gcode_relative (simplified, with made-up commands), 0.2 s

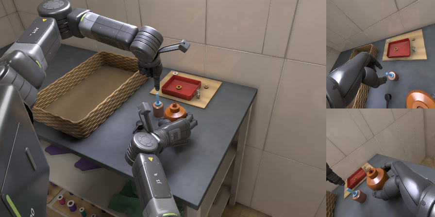R 420 319 894, 15 90 -42, 99 -16 0, 64, tips 16 8 124, 24 87 125, 6 88 126, -10 43 56, -22 42 51. L 393 438 961, 0 0 -100, -17 -99 0, 15, tips 16 -26 125, 15 -69 126, 7 -43 71, -10 -41 63, -22 -40 57. Base. Camera 261 -326 1472, 15 77 -63, 97 -24 -7

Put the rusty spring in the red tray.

T1 G91 G1 X0.0 Y0.0 Z0.0 A0.0 B0.0 C0.0 S49.2
T2 G91 G1 X6.8 Y-31.3 Z24.5 A-0.1 B0.1 C-0.7 S15.4
T2 M100 (thumb) -1.0 0.5 0.0
T2 M100 (middle) -1.0 0.2 1.1
T2 M100 (ring) 0.0 0.7 1.5
T2 M100 (little) -0.1 0.3 1.2
